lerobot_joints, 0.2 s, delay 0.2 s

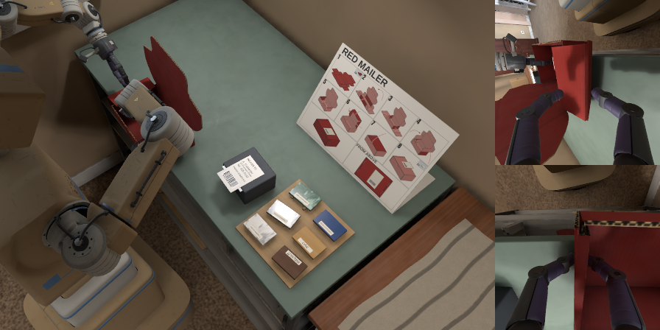R joints 106 -10 -112 82 -70 6 105, 408 -26 780, 15 -4 -99, 22 98 0, 3, tips 0 -8 145, 0 12 146. L joints 102 42 -124 63 -36 66 35, 473 253 846, -11 -78 -61, 13 60 -79, 44, tips 0 31 146, 0 -30 146. Torso joints 387. Base. Camera -7 -754 1985, 39 37 -84, 69 -73 0
{"right_j1.pos": 105.6, "right_j2.pos": -10.1, "right_j3.pos": -112.1, "right_j4.pos": 81.8, "right_j5.pos": -69.9, "right_j6.pos": 6.4, "right_j7.pos": 104.8, "right_grip.pos": 3, "right_thumb_x.pos": 0.0, "right_thumb_y.pos": -8.4, "right_thumb_z.pos": 145.2, "right_index_x.pos": 0.0, "right_index_y.pos": 11.6, "right_index_z.pos": 145.8, "left_j1.pos": 101.7, "left_j2.pos": 41.5, "left_j3.pos": -124.1, "left_j4.pos": 62.7, "left_j5.pos": -35.9, "left_j6.pos": 66.2, "left_j7.pos": 35.4, "left_grip.pos": 35, "left_thumb_x.pos": 0.0, "left_thumb_y.pos": 30.7, "left_thumb_z.pos": 145.9, "left_index_x.pos": 0.0, "left_index_y.pos": -29.8, "left_index_z.pos": 146.3, "t1.pos": 386.9, "forward.pos": 0.0, "left.pos": 0.0, "turn_left.pos": 0.0}

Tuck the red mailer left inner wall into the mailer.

{"right_j1.pos": 105.6, "right_j2.pos": -10.2, "right_j3.pos": -112.1, "right_j4.pos": 81.8, "right_j5.pos": -69.9, "right_j6.pos": 6.4, "right_j7.pos": 104.8, "right_grip.pos": 0, "right_thumb_x.pos": 0.0, "right_thumb_y.pos": 5.8, "right_thumb_z.pos": 137.8, "right_index_x.pos": 0.0, "right_index_y.pos": -10.3, "right_index_z.pos": 135.2, "left_j1.pos": 100.4, "left_j2.pos": 41.0, "left_j3.pos": -124.2, "left_j4.pos": 61.6, "left_j5.pos": -35.2, "left_j6.pos": 66.2, "left_j7.pos": 35.0, "left_grip.pos": 36, "left_thumb_x.pos": 0.0, "left_thumb_y.pos": 31.1, "left_thumb_z.pos": 145.7, "left_index_x.pos": 0.0, "left_index_y.pos": -30.6, "left_index_z.pos": 146.3, "t1.pos": 387.0, "forward.pos": 0.0, "left.pos": 0.0, "turn_left.pos": 0.0}
